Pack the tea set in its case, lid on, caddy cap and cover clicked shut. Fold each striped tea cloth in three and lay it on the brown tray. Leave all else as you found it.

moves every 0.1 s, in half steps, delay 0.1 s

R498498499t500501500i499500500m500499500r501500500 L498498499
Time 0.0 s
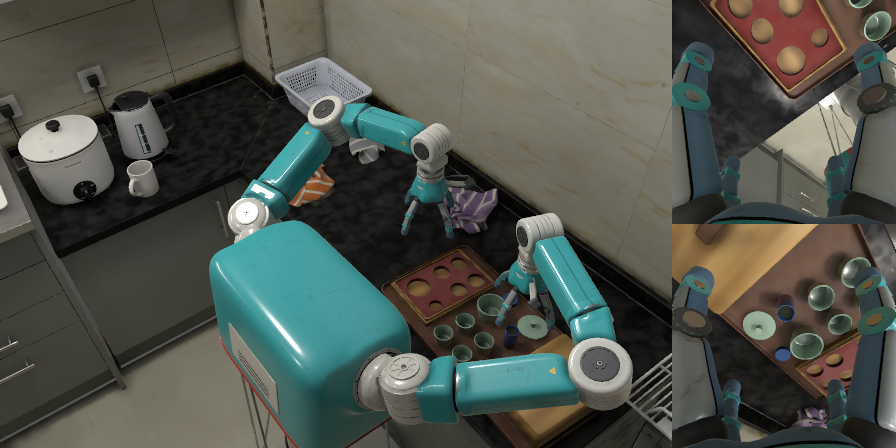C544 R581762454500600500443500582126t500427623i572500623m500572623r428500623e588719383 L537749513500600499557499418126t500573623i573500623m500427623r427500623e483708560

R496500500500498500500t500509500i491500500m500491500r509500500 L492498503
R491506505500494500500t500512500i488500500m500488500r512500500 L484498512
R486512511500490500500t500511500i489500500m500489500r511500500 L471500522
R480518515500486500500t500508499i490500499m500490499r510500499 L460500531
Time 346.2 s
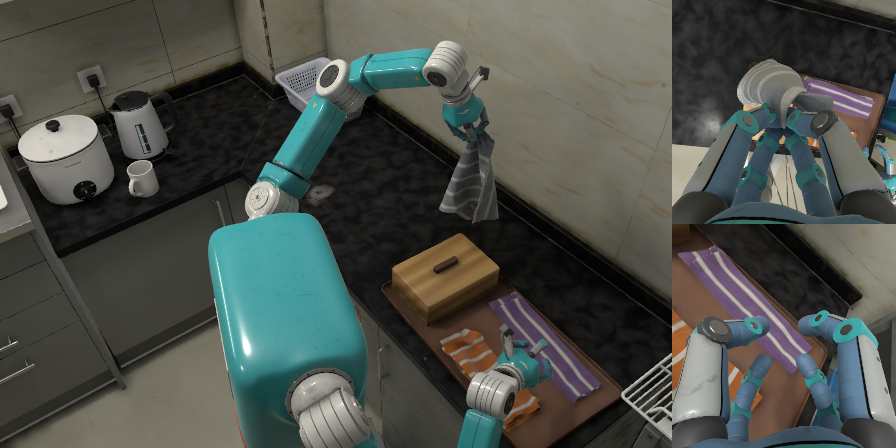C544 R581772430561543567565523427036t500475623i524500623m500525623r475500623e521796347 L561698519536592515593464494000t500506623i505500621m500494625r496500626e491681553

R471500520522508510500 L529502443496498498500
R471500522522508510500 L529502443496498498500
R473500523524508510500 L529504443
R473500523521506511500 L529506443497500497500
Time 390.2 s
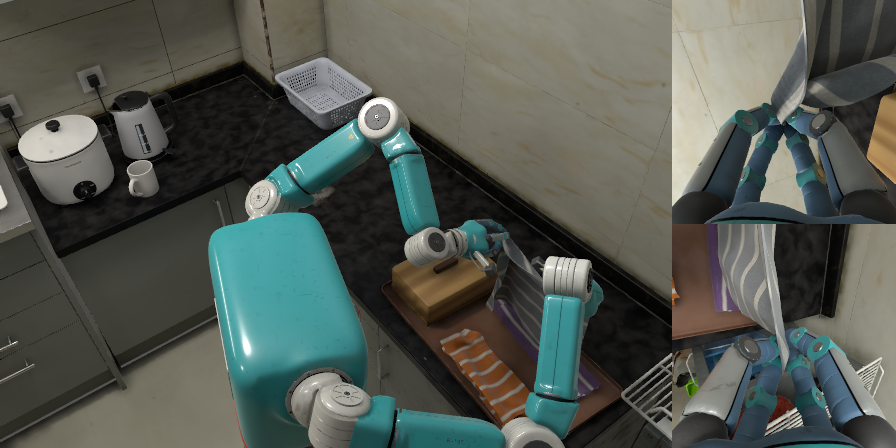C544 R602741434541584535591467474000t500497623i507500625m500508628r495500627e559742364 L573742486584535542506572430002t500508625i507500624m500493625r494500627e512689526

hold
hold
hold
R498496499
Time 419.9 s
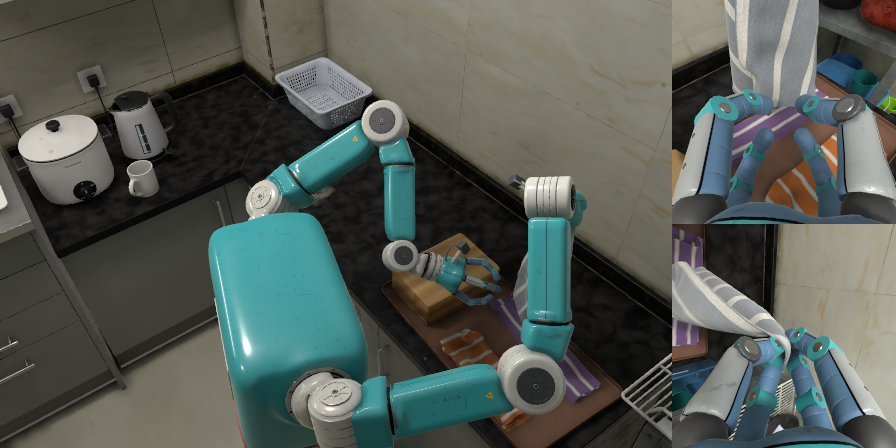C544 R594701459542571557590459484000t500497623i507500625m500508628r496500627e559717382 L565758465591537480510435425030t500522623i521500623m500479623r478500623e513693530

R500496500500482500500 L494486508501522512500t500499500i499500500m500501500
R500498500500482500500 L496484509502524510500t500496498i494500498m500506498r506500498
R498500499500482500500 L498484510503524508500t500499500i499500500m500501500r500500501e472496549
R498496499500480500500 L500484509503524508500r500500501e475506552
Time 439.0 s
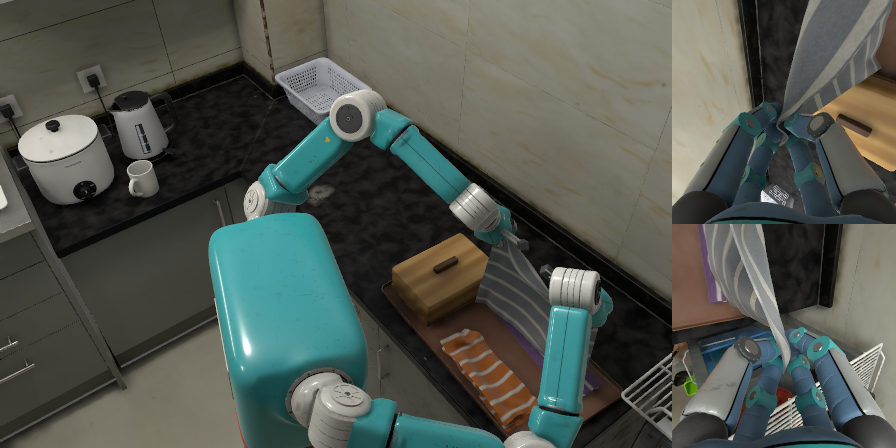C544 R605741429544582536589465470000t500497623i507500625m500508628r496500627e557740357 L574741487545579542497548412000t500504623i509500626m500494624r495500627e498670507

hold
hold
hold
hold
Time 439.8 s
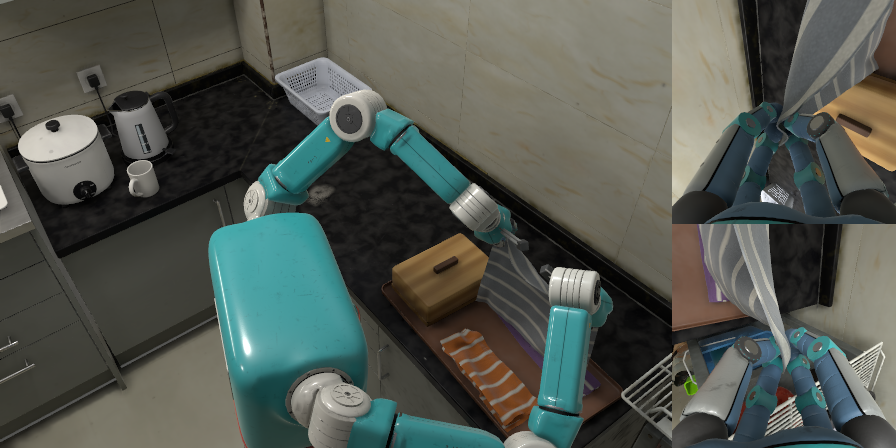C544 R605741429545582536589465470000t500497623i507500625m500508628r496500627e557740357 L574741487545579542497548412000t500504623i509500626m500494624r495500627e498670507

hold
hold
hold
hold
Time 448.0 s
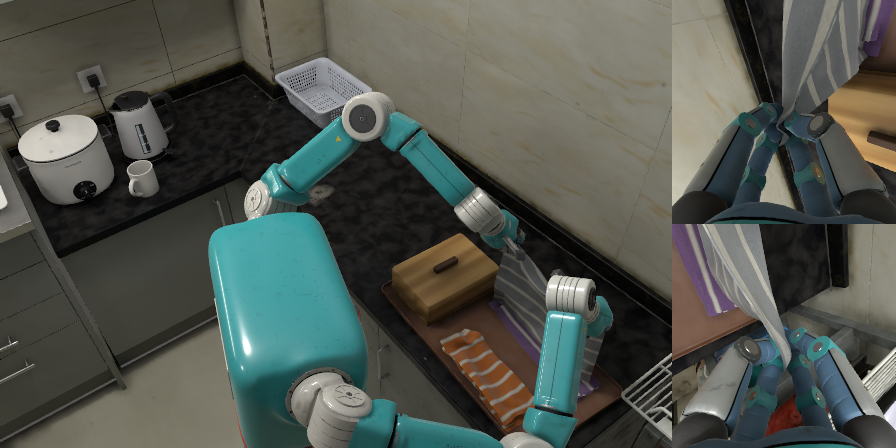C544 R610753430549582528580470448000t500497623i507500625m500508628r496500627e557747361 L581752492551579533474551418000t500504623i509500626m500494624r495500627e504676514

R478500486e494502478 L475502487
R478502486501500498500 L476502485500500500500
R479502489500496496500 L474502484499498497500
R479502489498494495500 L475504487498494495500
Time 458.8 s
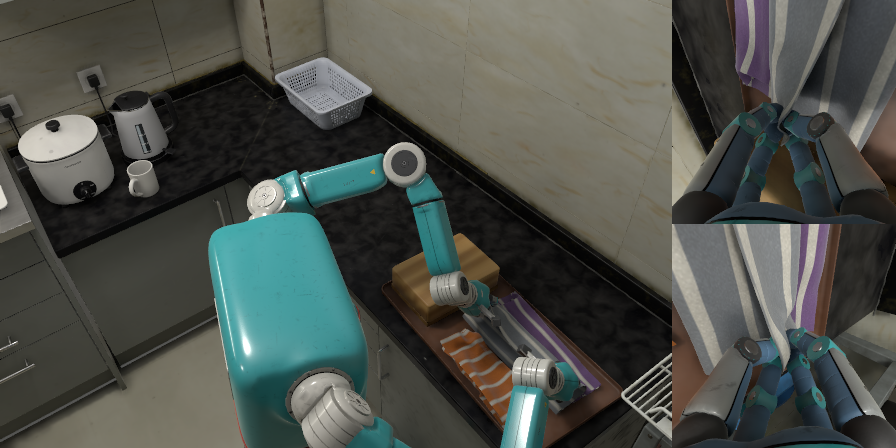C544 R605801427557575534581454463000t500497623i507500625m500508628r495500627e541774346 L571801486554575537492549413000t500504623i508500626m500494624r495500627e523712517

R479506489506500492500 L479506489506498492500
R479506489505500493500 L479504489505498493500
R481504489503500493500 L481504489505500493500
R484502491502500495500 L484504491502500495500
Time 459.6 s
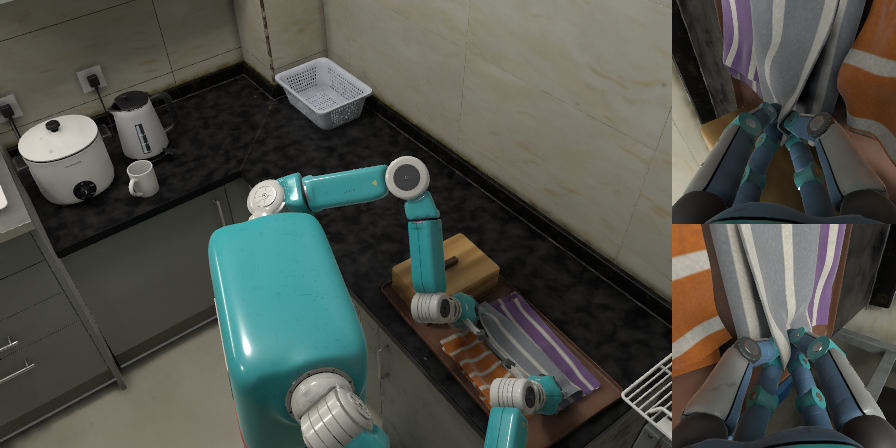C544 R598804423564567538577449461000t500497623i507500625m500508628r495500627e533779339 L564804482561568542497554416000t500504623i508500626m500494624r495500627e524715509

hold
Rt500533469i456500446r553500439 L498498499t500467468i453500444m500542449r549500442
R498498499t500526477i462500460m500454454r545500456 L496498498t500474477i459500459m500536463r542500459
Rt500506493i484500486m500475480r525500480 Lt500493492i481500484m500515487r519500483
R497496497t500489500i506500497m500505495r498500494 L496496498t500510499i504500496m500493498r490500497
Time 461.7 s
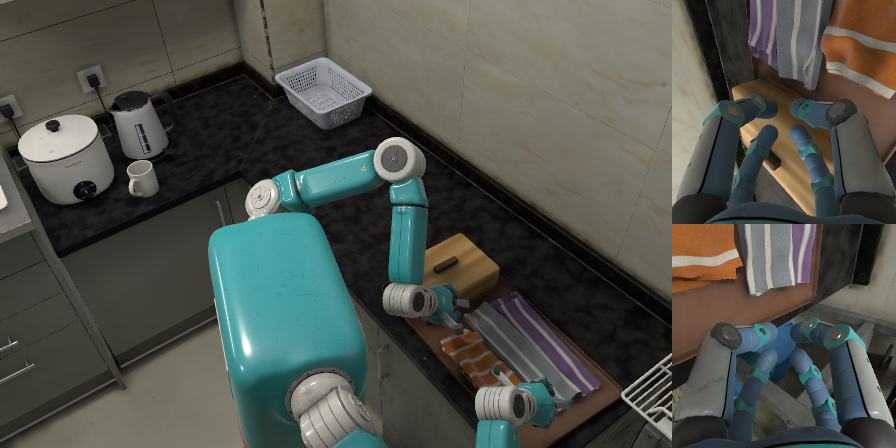C544 R586783408564567538577449461020t500483623i516500623m500517623r483500623e528764322 L548782472561567542497554416020t500517623i516500623m500483623r484500623e518699505

R488456493 L490456487
R492466494 L493466490
R495480498 L496482494
R498492499
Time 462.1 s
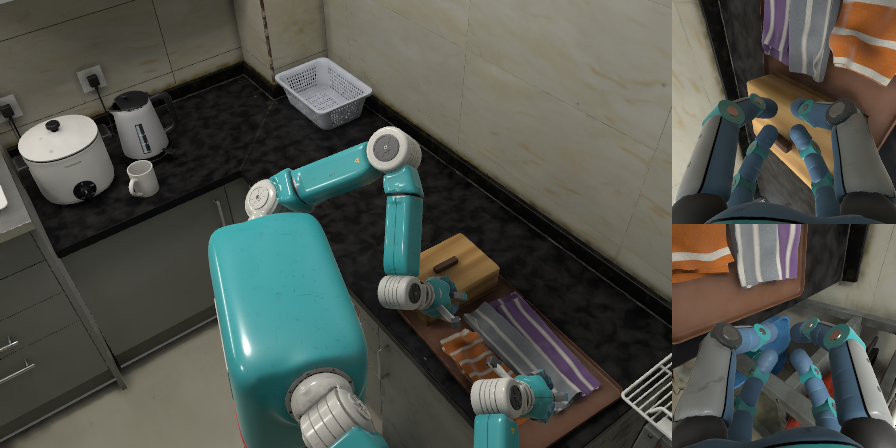C544 R583773406564567538577449461020t500483623i516500623m500517623r483500623e529758319 L546773469561567542497555416020t500517623i516500623m500483623r484500623e516693505

L498496499
hold
hold
hold
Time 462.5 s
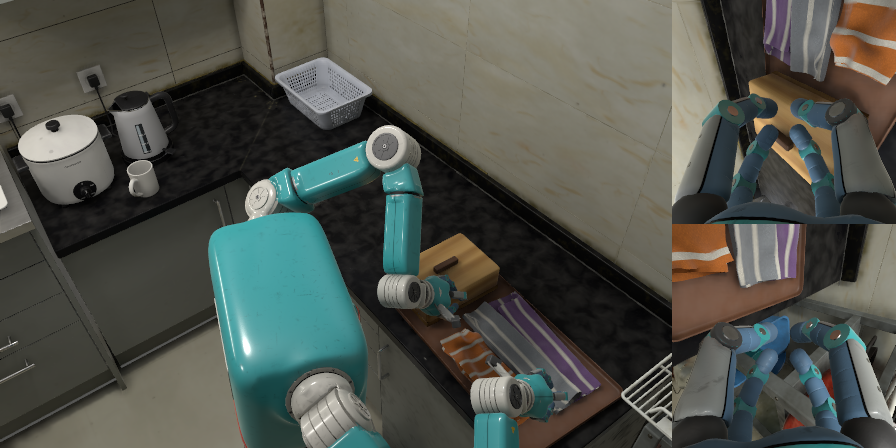C544 R583773406564567538577449461020t500483623i516500623m500517623r483500623e529757319 L546772469561567542497555416020t500517623i516500623m500483623r484500623e515692505

R498494499t500492500i509500500m500509500r492500500 L498494499t500508500i508500500m500492500r491500500
R496488498t500483500i517500500m500517500r483500500 L498490499t500517500i517500500m500483500r483500500
R495482498t500476500i524500500m500524500r476500500 L496484498t500524500i524500500m500476500r476500500
R495480498t500477500i524500500m500524500r476500500 L493482497t500523499i524500500m500476500r476500500
R495478496 L493478497i517500500m500483500
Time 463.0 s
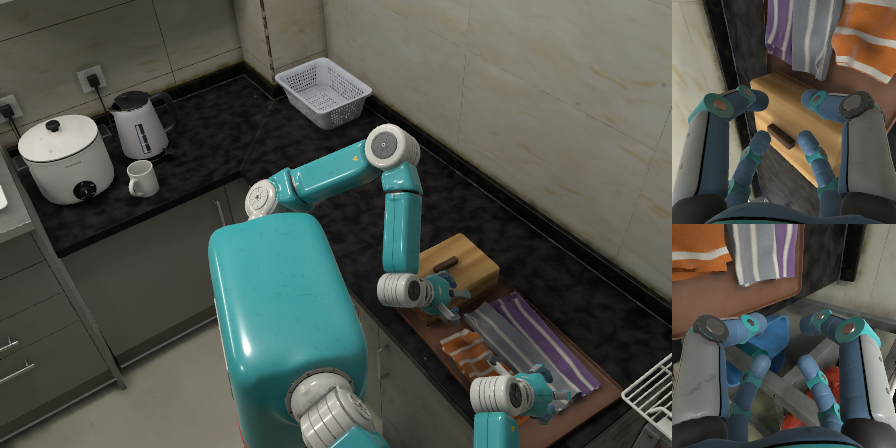C544 R582771406564567538577449461049t500468623i530500623m500530623r470500624e530756319 L545770469561567542497555416048t500532624i530500623m500470623r470500623e515691505

R493478495 L493476497t500507500
R493476497 L493476497
R493476497 L493476497
R493476495502500501500 L495476498
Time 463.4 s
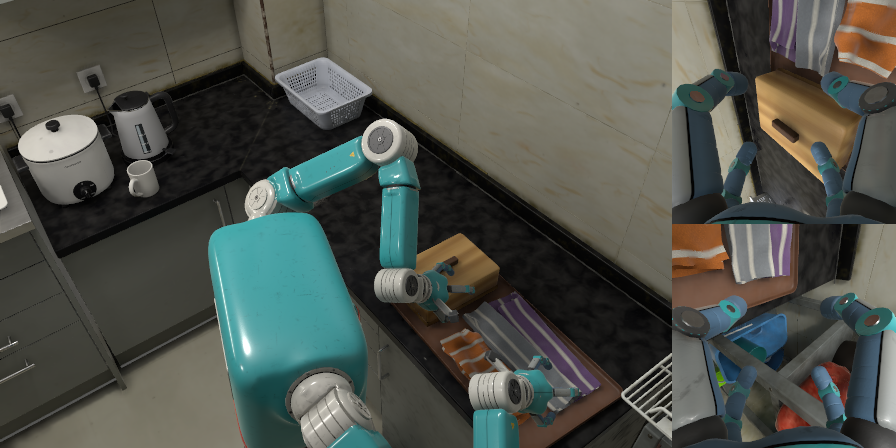C544 R581767405564567538577449461080t500453623i546500623m500546623r454500623e530754318 L544766468561567542497555416079t500547623i546500623m500454623r454500623e513689506

R493476495 L493476497
R495478496 L493478497
R495482496 L495482498
R496486498 L496488498
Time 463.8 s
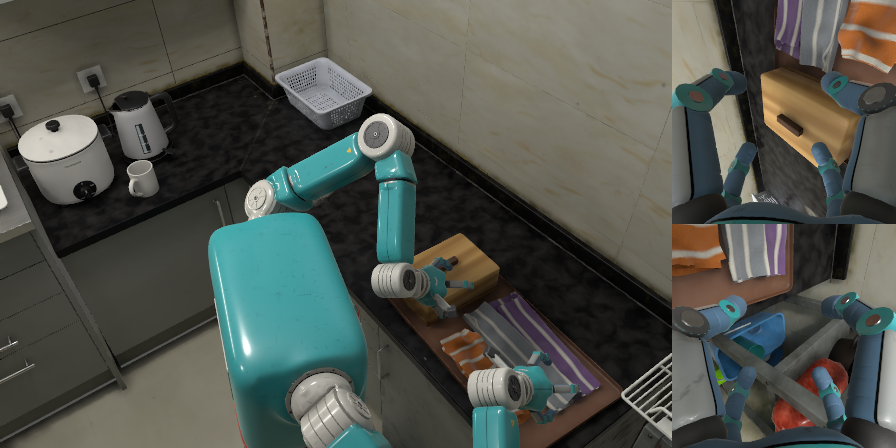C544 R580762404564567538577450461080t500453623i546500623m500547623r453500623e530751318 L543761467561567542497555416080t500547623i546500623m500454623r454500623e512686506

R496490498 L496490498
R498494499
R498496499
hold
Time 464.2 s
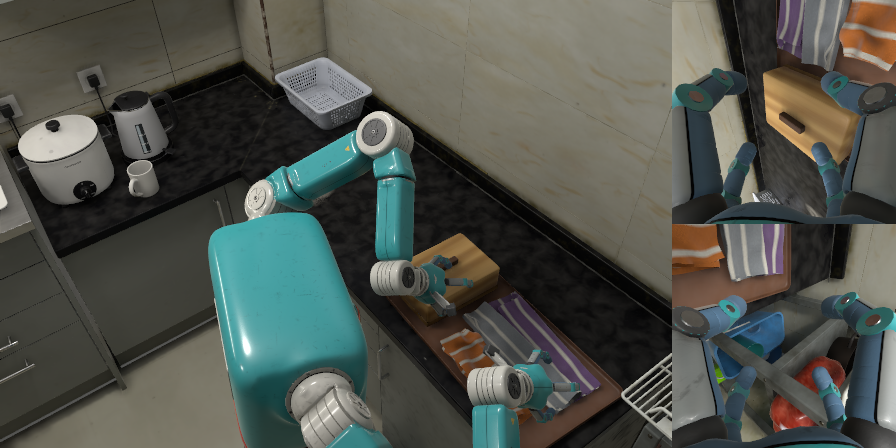C544 R580760404564567538577450461080t500453623i546500623m500547623r453500623e530750317 L542760467561567542497555416080t500547623i546500623m500454623r454500623e511685507

hold
hold
hold
hold
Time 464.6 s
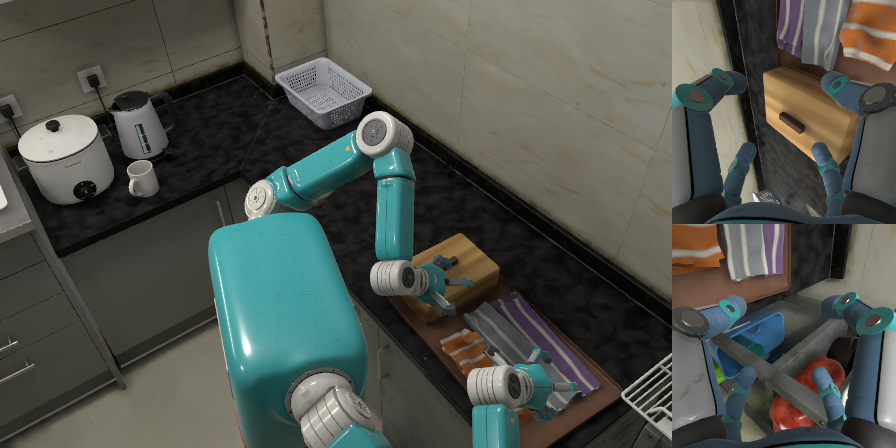C544 R580760404564567538577450461080t500453623i546500623m500547623r453500623e530750317 L542760467561567542497555416080t500547623i546500623m500454623r454500623e511685506

hold
hold
hold
hold
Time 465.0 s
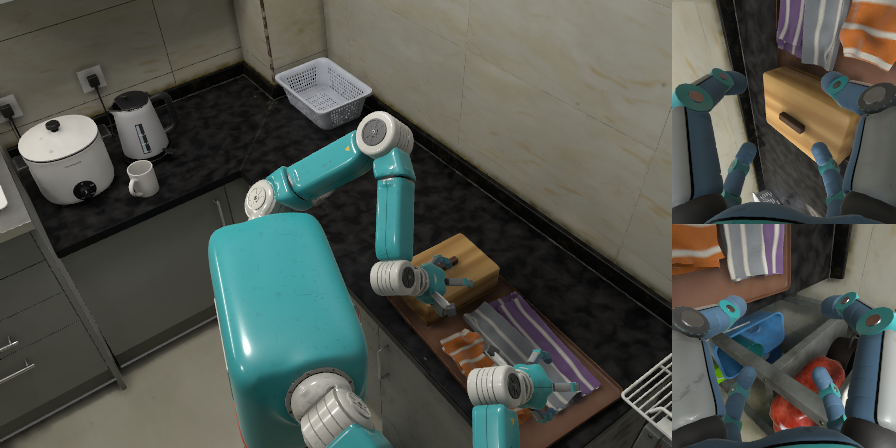C544 R580760404564567538577450461080t500453623i546500623m500547623r453500623e530750317 L542760467561567542497555416080t500547623i546500623m500454623r454500623e511685506

done
